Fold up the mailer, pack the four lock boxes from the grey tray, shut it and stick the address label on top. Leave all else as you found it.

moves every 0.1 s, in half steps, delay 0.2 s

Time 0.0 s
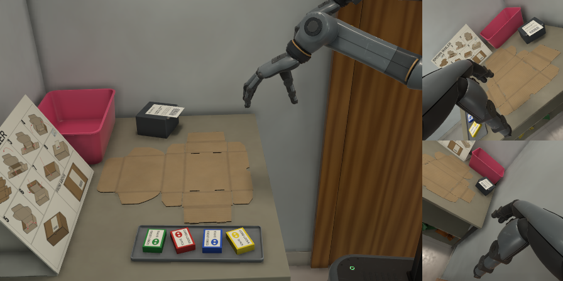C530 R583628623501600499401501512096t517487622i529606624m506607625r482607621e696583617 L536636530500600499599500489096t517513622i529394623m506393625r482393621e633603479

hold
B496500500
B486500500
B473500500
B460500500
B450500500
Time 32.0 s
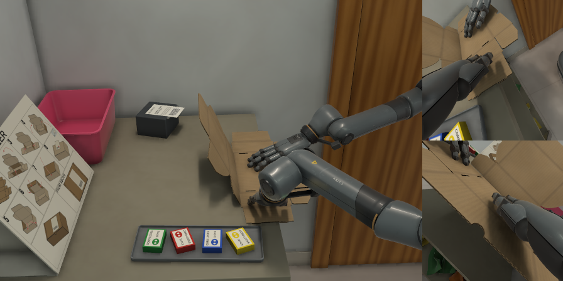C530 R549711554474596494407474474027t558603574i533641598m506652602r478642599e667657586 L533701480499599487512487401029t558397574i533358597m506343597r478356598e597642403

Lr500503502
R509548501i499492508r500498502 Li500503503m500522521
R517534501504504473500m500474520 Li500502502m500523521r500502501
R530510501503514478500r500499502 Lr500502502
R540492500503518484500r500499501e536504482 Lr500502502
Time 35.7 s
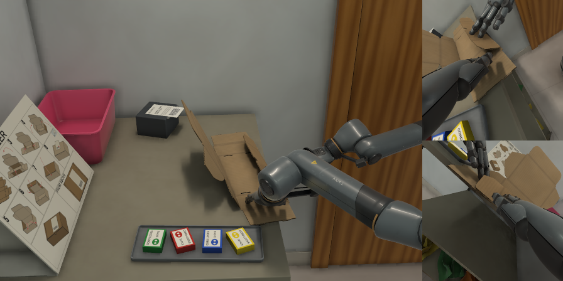C530 R560709532470595496406470483037t558603574i534648590m506665583r478648592e681662562 L532701480498599489514489402028t558397574i533358598m506347601r478356597e597642403

R503516503i499492510m500483524r501495505 Li500498497
R503484503i499492510m500481525r501495505e479500532
R501456504i499494507m500482521r500497502 Lm500528522
R504442507502500480500i500500501r500502497 Li500498498
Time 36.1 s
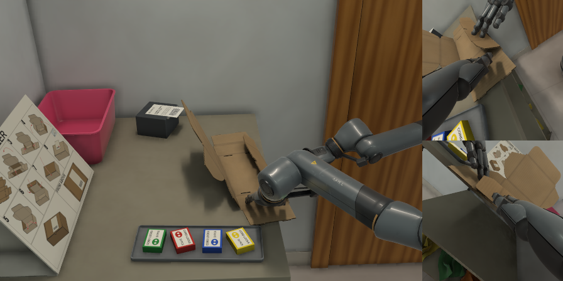C530 R561708532472596496406471483032t558603574i533642597m506660592r478643599e681661563 L532701480498599489513489401028t558397574i533359598m506347601r478356597e597643403

R513440515503498482500i500503497m500490509 L510534491
R521442525503496482500i500504496m500493506r500504496 Li500497496
R520448536503496482500i500503497m500497502
R515454546503496482500m500501500r500503496 Li500498497
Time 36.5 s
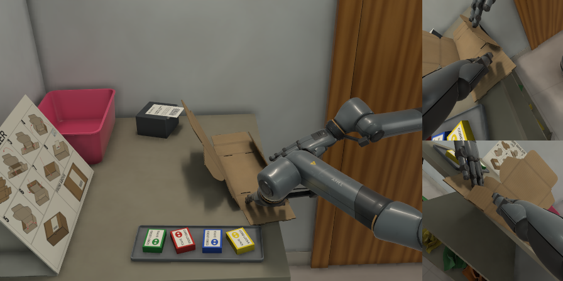C530 R564693535482598497403482481021t558603574i533641599m506641612r478641601e679660571 L532701480498599489513490401028t558397574i533357597m506347601r478356597e597642402

R502466565501496485500i500502497m500503498r500503496 Li500498498
R489478583503496489500m500508493r500501498
R481484597503496491500m500509491
R477486598501496491500i500501498m500509491r500499501 Li500499499
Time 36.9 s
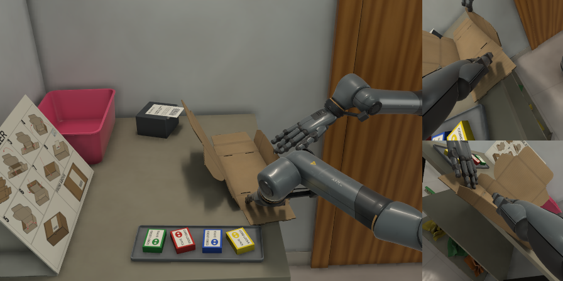C530 R567686546491600498403491478023t558603574i533642598m506642612r478645597e677658579 L532701480498599489513490401028t558397574i533357596m506347601r478356597e597642402

R482490569500498494500i500502497m500506494
R490496528
R495502504501500497500 Lm500527521
L509534489
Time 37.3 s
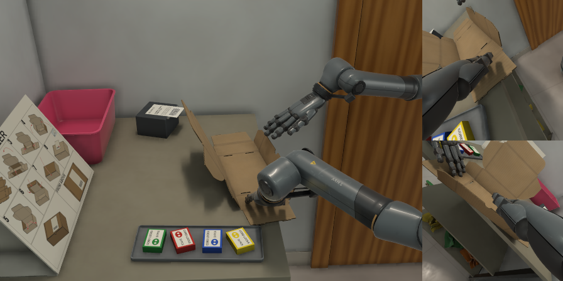C530 R564683563496600499403496476027t558603574i533640600m506652602r478644597e673653590 L532701480498599489513490401029t558397574i534355595m506348602r478356597e597642402

R494504502
R474502525499496498500 L507512496
R446500555501490496500 L504484505
R428496571503488495500 L499470523476496491500
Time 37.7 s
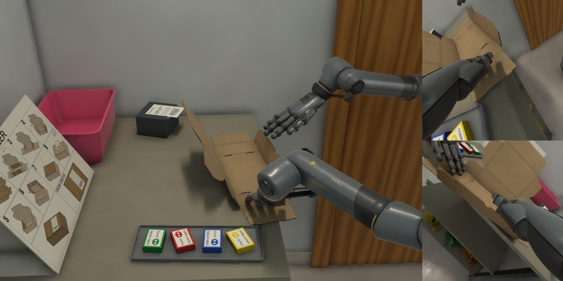C530 R563683563497600499403497475027t558603574i533640600m506653602r478644597e673653590 L532701480499599489513489401029t558397574i534355595m506348602r478356597e597642402

R426496576503488495500 L497472543481486493500m500519512
R428494576501488496500 L497478562486480496500m500508505
R428494576501488496500 L497482577488478495500m500498499
R428496576503488495500 L495486588491482497500m500486492
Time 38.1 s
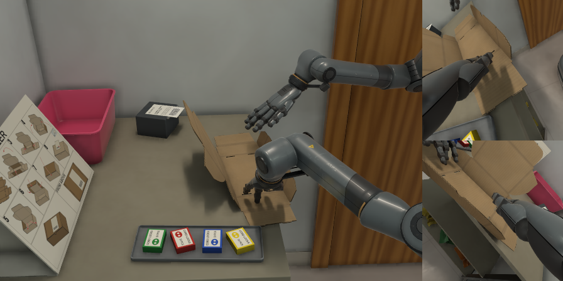C530 R549682579501600500406501467027t558603574i533641600m506653602r478644597e659649598 L532694487503598481519481404016t558397574i534355595m506373621r478356597e592643406

R427498574503488497500 L494492592493484498500m500479484
R422506559502490499500 L502498585494480500500m500482485
R417516537500494500500 L515502573496474499500m500487487
R411528518 L525504563498470501500
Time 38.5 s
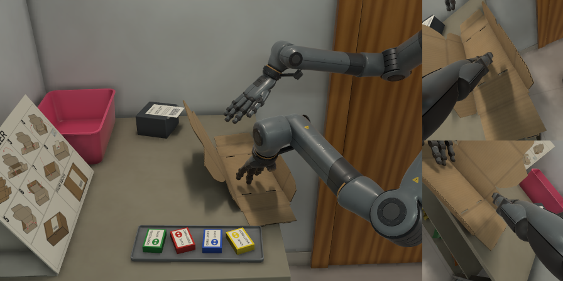C530 R532682595504600502409505458027t558603574i533641599m506653602r478644597e642642604 L531692506509597476532474409024t558397574i534355595m506356611r478356597e584646421

R406534507501498504500 L527504558500470500500
R410536502 L522514541500478500500
R418534501499500504500 L512526519500488500500
R432530499 L508534504
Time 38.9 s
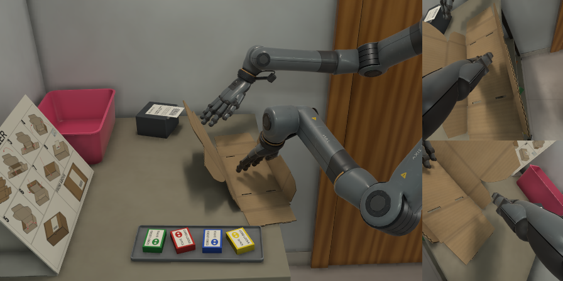C530 R511688599504600501411504455027t558603574i533641599m506653602r478644597e616634596 L537693520515596477552472419029t558397574i534355595m506347601r478356597e584651434

R461518498 L510540491500498500500
L513544483
L510538486m500502503
Li500501501
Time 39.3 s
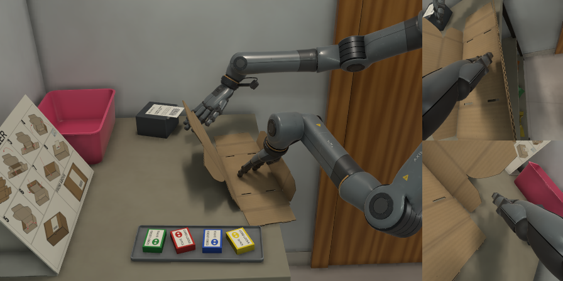C530 R501692599503600501410503455027t558603574i533641599m506653602r478644597e604627589 L538698520513597479554475420031t558397574i534355595m506342595r478355597e586652434

R497506503 Lm500506509r500503503
L503522495491502490500m500507510r500503504
R498504501
Li500502503m500509511r500503504
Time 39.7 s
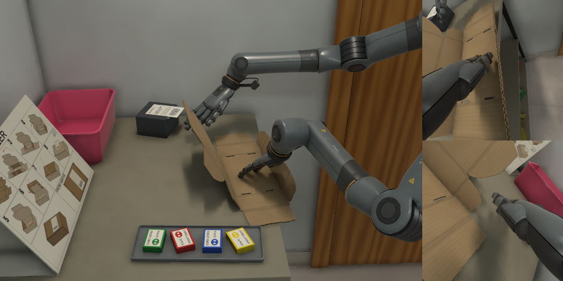C530 R502692599502600501410502456027t558603574i533641599m506653602r478644597e604627589 L538700520511598482555479419033t558397574i534355594m506340592r478354595e589653431

R498506501 Li500503503m500510512
R498506501 Lm500510513
Lm500514517r500504504
R497504499 L504522492i500504504m500515518
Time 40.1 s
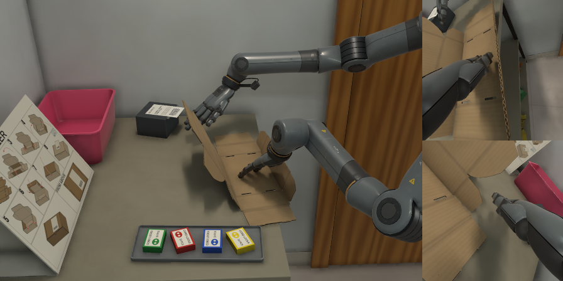C530 R502692599502600501410502456027t558603574i533641599m506653602r478644597e605627589 L538700520510598482555479419032t558397574i534356595m506341593r478355596e589653431

L504522492m500515517r500504504
Ri500500499 Li500504504m500517518
Rt505497502 Lm500517518
Rt524476512i500497502m500497502r500499501 Li500503503m500518518
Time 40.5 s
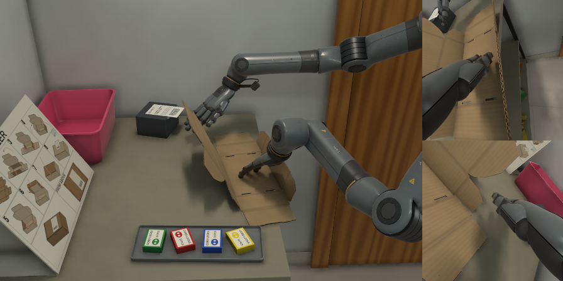C530 R502693599502600501410502456027t558603574i533641599m506653602r478644597e605628589 L538700520510598483555480419030t558397574i533358597m506343596r478357598e589653431

Rt525439530i499494503m500490505r500496503 Li500503503
Rt498403540i499493503m500484505r501494504 Lm500519518r500502502
Rt449387527i499494502m500486503r501489505 Li500502502
Rt439414507i500497501m500492500r501493503 Lm500519518
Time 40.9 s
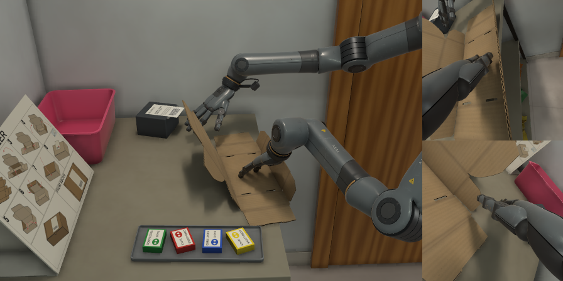C530 R502693599502600501410502456070t584552601i532633606m506643607r479640600e605628589 L538699521510598483555480419028t558397574i533360599m506344597r478358599e589653431

Rt450450491m500494500 Li500501501
Rt478479489r500497501 Lm500519518r500501501
Rt489492494 Li500500501r500500501
Rt495498498i500498501m500498501r500497502 Lm500520519
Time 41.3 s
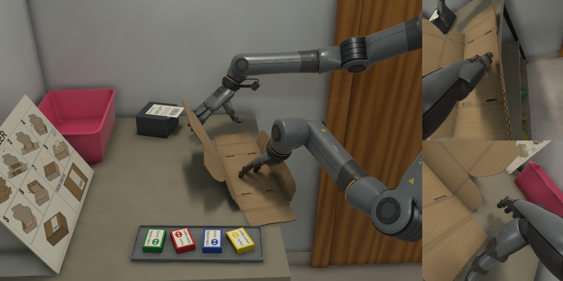C530 R502693599502600501410502456096t521466609i532630606m506632608r479633603e605628589 L538699521510598483555480419028t558397574i533360599m506344598r478358599e589653431

R501506483i500499500r500499501 Lr500499500
R506510452500506500500t499500500m500499500r500500499 Li500498498m500521520
R517514442500508500500r500500499 Lr500499498
R528512451500508500500 Li500498497m500522520
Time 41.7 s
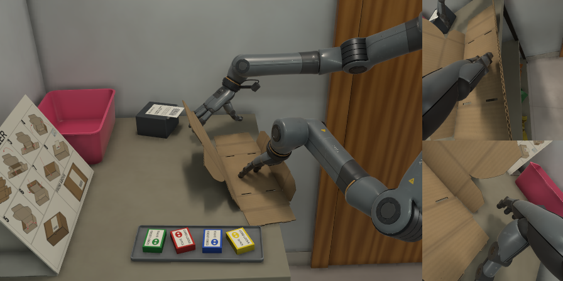C530 R503693594502600501410502457096t517464607i532629607m506630608r480630605e608631589 L538699521510598483555480419028t558397574i533359599m506344598r478357599e589653431

R544508473500508500500m500501500 Li500498498m500523521r500503503
R559506496 Li500499499m500524522r500498498
R571504504 Lr500498497
R575506503498500501500 Li500501501m500525522r500497496
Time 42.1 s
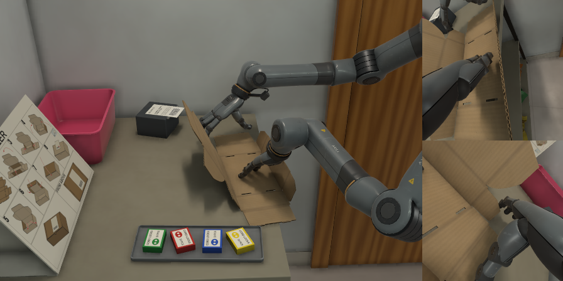C530 R510695588502600501408502462096t517464607i532629606m506631608r480630604e617639591 L538699521510598483555480419030t558397574i533356596m506345598r478358600e589653431

R564512496498504501500 Lr500498496
R546512487498510501500i500498503 Lm500526523r500498496
R527510481498520501500i500498503 Lm500527523r500497495
R516510478499526503500i500497503 Lr500500499
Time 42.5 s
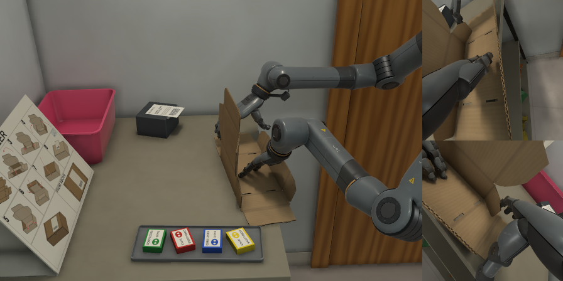C530 R525695588499600500406499465096t517464607i532631605m506631608r480630604e633645596 L538699521510598483555481419029t558397574i533357596m506346600r478357599e589653431

R508510480501520502500i499495504
Ri499494504 Lr500501500
Lr500497495
Ri499494504
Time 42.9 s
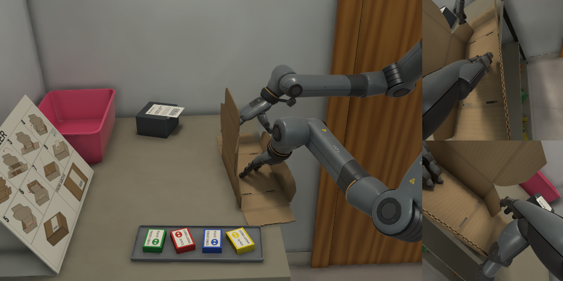C530 R528695584497600499402497482096t517464607i532632605m506631608r480630604e641650593 L538699521509598484554481418028t558397574i533357597m506347601r479359602e589653431

Rm500499501 Lr499495494
R502506493499500498500t500501500i500497502m500499500r501495505
R505506490499502498500t500506504i500495503m500497501r501494506 Lr500500499
R501504489501502497500t500513509i500491506m500495502 Lr500500499
R491502490502500499500t499523513i499485508m500492503
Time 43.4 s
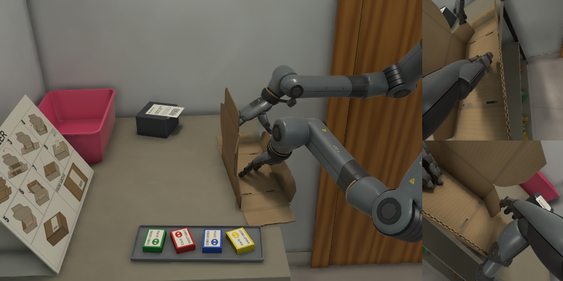C530 R528695583496600499401496484096t517465608i532629607m506630608r480627608e642651592 L538699521509598484554481418028t558397574i533357597m506347601r478357599e589653431

R485502492t499521511i500486507m500493503 Lr500498498
R484504495500500500500t499526510i500485507m500493503 Lr500496495
R482506495i500489505 Lm500526521r500496494
R482504495t501518505i500486506m500493504r500496503 Lr500497496
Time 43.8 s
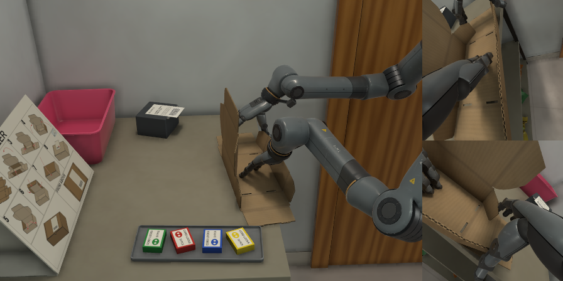C530 R527694582495600499401495485096t515488621i530616613m506621612r480624610e641652591 L538699521509598484554481418028t558397574i533357597m506347601r478358601e589653431

R482502495502500499500t501513503i500488505m500494504 Lr500500499
R482500495500502500500t501512502i500490504m500494503r501495504
R482498495500502500500t500512502i500488505m500491505r500495503 Lr500500499
R482496495500502500500t501521498i499481507m500482508r501491506 Lr500496495
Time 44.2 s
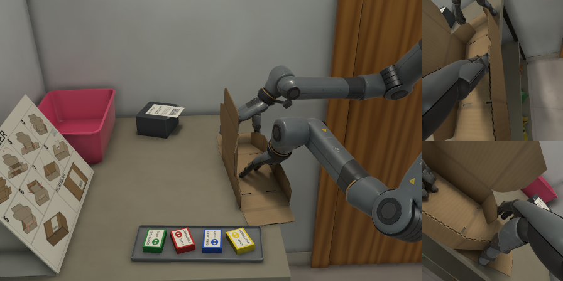C530 R523694581495600499401495486085t516506626i529603620m506614616r481620613e638651590 L538699521509598484554481418028t558397574i533357597m506347601r479360602e589653431

R482498495500504500500t501520499i499479508m500480508r501487507 Lr499495494
R482498497500504500500t500508500i500487505m500486505r502484506 Lr499495493
R482496497501504497500i501496502m500493502r502484503 Lr500496495
R482496497501506497500t499492501i501502500m500496501r501490501 Lr500500499
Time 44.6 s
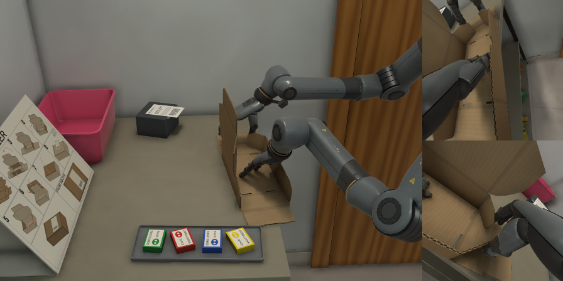C530 R520693580495600499401495489050t516525626i527586628m506596624r482610619e635651589 L538699521509598484554481418028t558397574i533357597m506347601r478358600e589653431

R487494487501506497500t500498500i501501500m500499500r500501500
R498492473501504496500t501488499i501508498m500497499r500498500
R505492458t502508499i500497500m500492499r501494500 Lr500496495
R508498447t503525495i499488500m500488499
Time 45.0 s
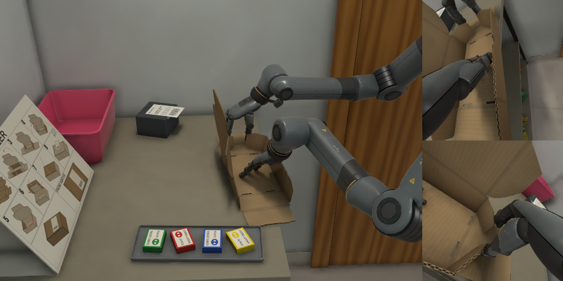C530 R518691579497600500400497493052t515520627i527586628m506592625r483600621e632651587 L538699521509598484554481418028t558397574i533357597m506347602r479360602e589653431

R511504442499500498500t502522497i499488501m500493500r500496500 Lm500525520r499496494
R511508442501498496500t501499500i500498500m500500501r500497500
R509508449t500479500i501506498m500501500r501491500 Lr500501500
R506508460t499474500i501507497m500502500r501492500
